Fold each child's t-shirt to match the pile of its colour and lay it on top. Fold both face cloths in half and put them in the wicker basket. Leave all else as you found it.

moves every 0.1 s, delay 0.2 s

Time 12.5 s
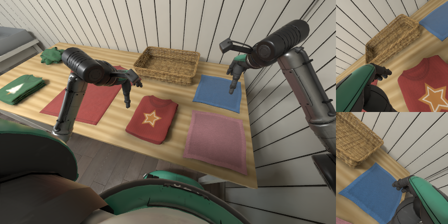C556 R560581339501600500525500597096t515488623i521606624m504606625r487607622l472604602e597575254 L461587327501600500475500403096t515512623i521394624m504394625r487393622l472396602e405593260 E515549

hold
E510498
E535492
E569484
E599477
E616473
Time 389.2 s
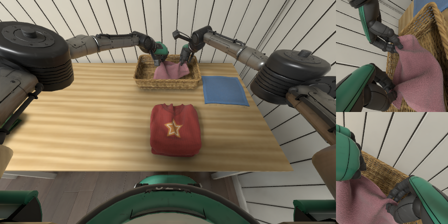C555 R519595402480598502501499600003t516543622i521561626m504559625r487554622l472556609e563543299 L487596403484589543416511446000t514456622i517441626m504445624r488449622l473446609e435533299 E500549

L500497499
hold
Ll500501500
hold
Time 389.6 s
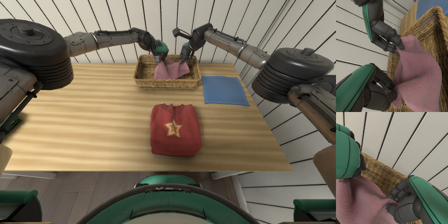C555 R519594402480598502501499600003t516543622i521561626m504559625r487554622l472556609e563543299 L487594403485590540418511445000t514456622i517440626m504445624r488449622l473446609e436533299 E500549

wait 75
R500500497 L500500497
R499500494 L500500493
R500501491e514496498 L500499490
R499501489 L500500488
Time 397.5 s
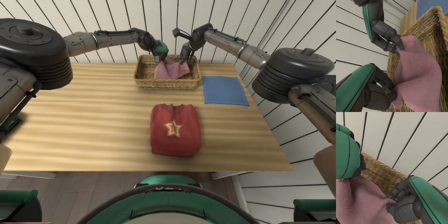C555 R519595402480598502501499600003t516543622i521561626m504559625r487554622l472556609e565543299 L487595402485590540417511445000t514456622i517440626m504445624r488449622l473447609e434531299 E500549

R500502489 L499501487500499500500
R500503490 L499502487
R500503492 L499502491e492496498
R500504494 L500502494
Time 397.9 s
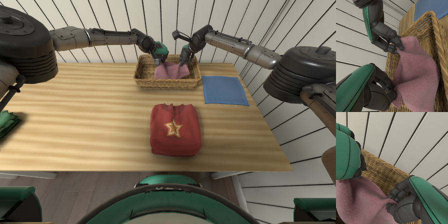C555 R519595397480598502501498600003t516543622i521561626m504559625r487554622l472556609e571542298 L487595397485590541418511444000t514456622i517440626m504445624r488449622l473447609e430526298 E500549

R500505497 L500503496500501500500
R500507500 L500504499500501501500
R500508502 L500507501501501501500
R500510502 L501508502501501501500
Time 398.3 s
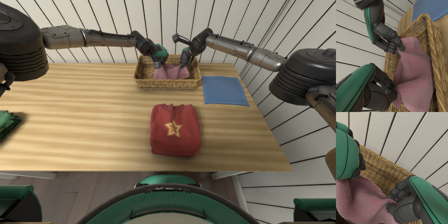C555 R519598396480598502501499600003t516543622i521561626m504559625r487554622l472556609e572543297 L487596395485590541417511445000t514456622i517440626m504445624r488449622l473447609e429526298 E500549

R500511503 L500509502501501501500
R500512503 L500510502501501501500
R500513504 L500511502501501501500
R501513504 L500510502501501501500
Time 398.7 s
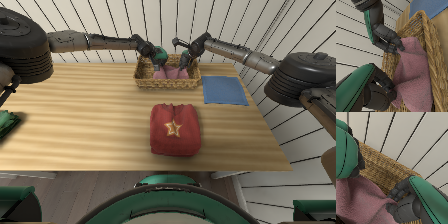C555 R519602397480598501501499600003t516543622i521561626m504559625r487554622l472556609e569545298 L487600395484589542416510446000t514456622i517440626m504445624r488449622l473447609e430529298 E500549

R501513504 L500510502501502501500
R501512504 L500509503501501501500
R500512504501500500500 L500510503501501501500
R500512504502501500500 L500509504501501501500
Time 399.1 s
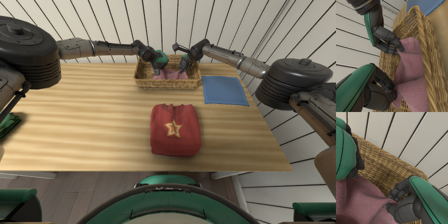C555 R519608399480598501501499600003t516543622i521561626m504559625r487554622l472556609e565548298 L487605397483588544415510448000t514456622i517440626m504445624r488449622l473447609e431533299 E500549

R500512505502501500500 L500509504
R500512505502500500500 L500508504501501500500
R501512505502500500500 L500509503501502500500
R501511505502500500500 L499508504
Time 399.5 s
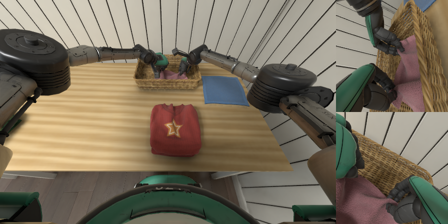C555 R519613401479598504501496600003t516543622i521561626m504559625r487554622l472556609e561552298 L487609398483588545414509449000t514456622i517440626m504445624r488449622l473447609e433538299 E500549

R501508504502500500500 L499507503500501501500
R501507503502500500500 L499505502
R500504501 L500502501
L500501500
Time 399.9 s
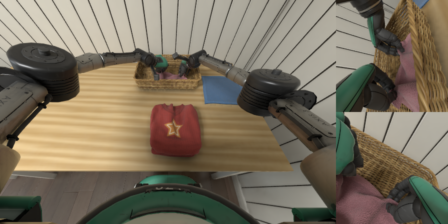C555 R520618403479598506501494600003t516543622i521561626m504559625r487554622l472556609e557554297 L487612400483587546413509451000t515456622i517440626m504445624r488449622l473447609e435543299 E500549

hold
hold
R500501501 L500503502502502501500
L500505504503503502500
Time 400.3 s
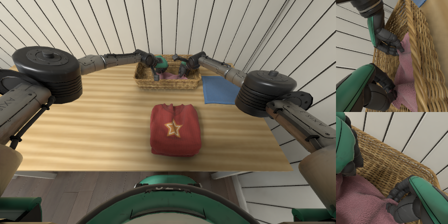C555 R519618403479598507501493600003t516543622i521561626m504559625r487554622l472556609e556554298 L487613400483587546413509451000t515456622i517440626m504445624r488449622l473447609e435543299 E500549

L500506504503503502500
R500501500501500500500 L500506504503503502500i503522491
R500502501 L500506505504503502500
L500507504504502502500m501509496
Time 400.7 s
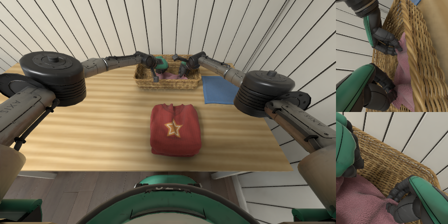C555 R519618404479598507501493600003t516543622i521561626m504559625r487554622l472556609e556554297 L487615402483585550411509455000t515456622i518440626m504444624r488449622l473447609e437547298 E500549

L500507504503502502500i491517492r500501500
R500502500 L500507504503503502500i490515493
L500506504503503502500i491517493
R499502500 L499506505504503502500i495520491
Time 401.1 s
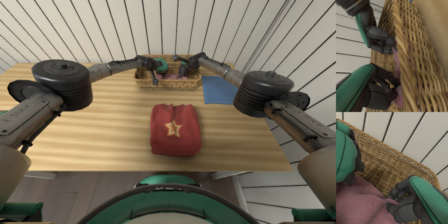C555 R520619404479598508501492600003t516543622i521561626m504559625r487554622l472556609e555555297 L487618404483582555409508459000t515453621i526443626m504444624r488449622l473447609e440551298 E500549

R499502500501500500500 L500506505504503502500
L500507504503503502500
R500502500 L499505502t504482491i499517493m501507497r500498500l500499500
L498502500t502498499i499508497m501501500r500494500l500495500
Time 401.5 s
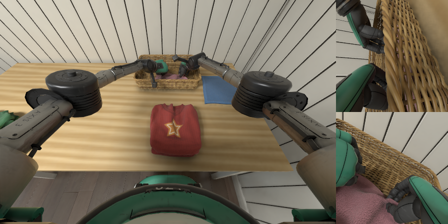C555 R520619404480597509501491600003t516543622i521562626m504559625r487554622l472556609e555555297 L487620406483578560407507463000t514453621i521441626m503445624r488450622l473447609e444556296 E500549

Lt501510503i499501499m501497501r500492500l499492500
L497500500500501501500t500512503l500494500
Lt500515503i498499499m501495500r500494500l500494500
L498501500i499500499m501497500r500497500l501497500
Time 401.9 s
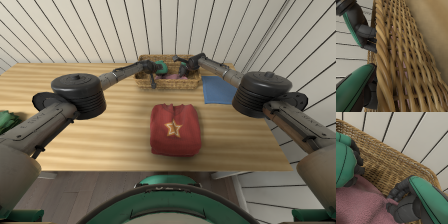C555 R519619405479597509501491600003t516543622i521562626m504559625r487554622l472556609e555555297 L487621406483578561407507465002t515458623i522440626m503442625r488443622l472441609e443556296 E500549

L498501500t501512501i499497499m501493500r500495500l500495500
L498500500t501508500i499499499m501495500r500497500l500497500
L498500500t501508500i499497499m501492500r500495500l500495500
L498500500500501500500t500501499i499498499m501493500
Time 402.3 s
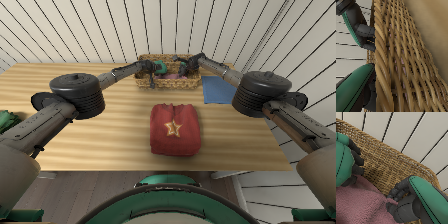C555 R519619405479597509501491600003t516543622i521562626m504559625r487554622l472556609e555555297 L485621406483578561406506465020t515472625i521436625m504438625r488438622l472436609e443556296 E500549

L498500499t500499500i499497499m501492501r500496500l500496500
L498500499t500499500i498497499m501491501r500495500l500495500
L498500500i498498500m501492501
L498500500t500503500i498497500m500492500r500496500l500496500
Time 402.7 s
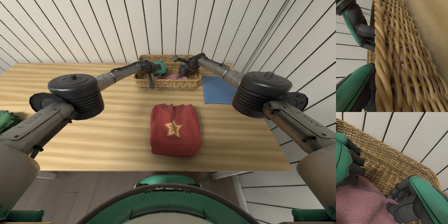C555 R519619405479597509501491600003t516543622i521562626m504559625r487554622l472556609e555555297 L485621406483578561406506466030t515475624i521430625m504431625r488433622l472431609e441556296 E500549

L498500500500501500500i499499500l500497500
Rt502524488i499481493 L498500500t500504500i499498500m501494500r500496500l500496500
Rt502519491i499484494m500493497 Lt500503500
R500501499t501517493i498485495m500493498 L498500500t500504500i499499500m501494501r500496500l500496500
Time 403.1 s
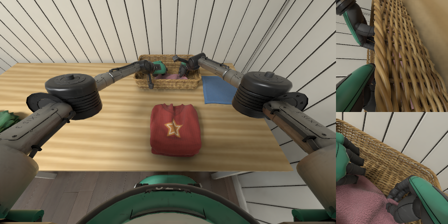C555 R519619405479597509501491600003t516543622i522562626m504559625r487554622l472556609e555555297 L484621406484578561406507467038t515477625i521425625m504424625r488428622l472426609e440556296 E500549

R500500498t500511495i498488496m500495498r500501500l500501500 L498500500r500497500
Rt499499500i499494498m501499499r500505500l500505500 L498500499t500504500i499499500m501494500r500496500l500496500
R500500498t499490502i500499500m501502500r500507500l500507500 L498500499500501501500
Rt499490502 L497500500t500504500i499499500m501495500r500497500l500497500
